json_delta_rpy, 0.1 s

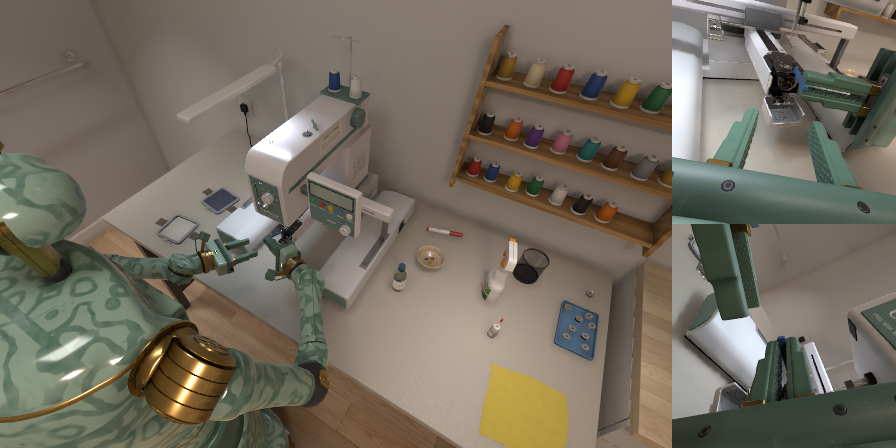R 493 20 180, 31 95 2, 16 -7 98, 7. L 451 66 161, 88 -41 -25, -42 -91 2, 50. Base. Camera 11 -520 1014, 58 35 -74, 51 -86 -1

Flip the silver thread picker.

{"right": {"position": {"x": 1.0, "y": 4.5, "z": -1.4}, "grip": 0.00}}
